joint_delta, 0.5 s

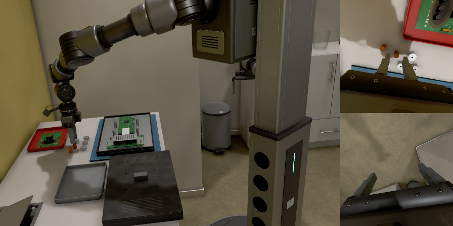R joints 11 10 27 86 20 -101 0, 425 -503 25, 0 0 -100, 74 68 0, 110. L joints 67 42 -99 54 -60 1 -22, 550 477 45, 0 0 -100, 82 -58 0, 32. Torso joints 832. Base. Camera -702 972 645, 72 -59 -37, -65 -76 -6

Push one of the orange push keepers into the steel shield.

L470466490429532522474500 B500500500
